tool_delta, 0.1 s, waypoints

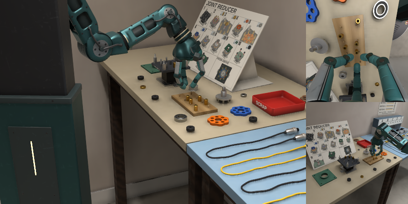R 102 552 1514, 0 100 -1, -97 0 26, 20, tips 0 -18 153, 16 9 153, -16 9 153. Base. Camera 1477, -1 38 93, 100 3 0

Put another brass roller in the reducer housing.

R504498509500501500501t500500500i500500500m500500500 B500500500
